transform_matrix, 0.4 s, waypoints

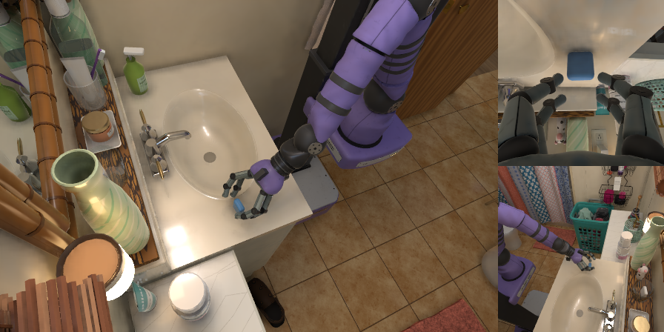R 191 -521 909, 9 -71 -70, 99 13 0, 49, tips 18 -33 146, 18 32 146, -18 32 146, -18 -32 146. Camera 450 -683 1629, -42 28 -86, 39 91 11
matrix: -0.087 0.992 0.091 0.191 0.690 0.125 -0.713 -0.521 -0.719 0.001 -0.695 0.909; gripper: 0.049; thumb: 0.018 -0.033 0.146; index: 0.018 0.032 0.146; middle: -0.018 0.032 0.146; ring: -0.018 -0.032 0.146

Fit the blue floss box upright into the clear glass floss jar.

matrix: -0.087 0.992 0.091 0.191 0.690 0.126 -0.713 -0.521 -0.718 0.001 -0.696 0.909; gripper: 0.021; thumb: 0.018 -0.022 0.146; index: 0.018 0.022 0.146; middle: -0.018 0.022 0.146; ring: -0.018 -0.023 0.146
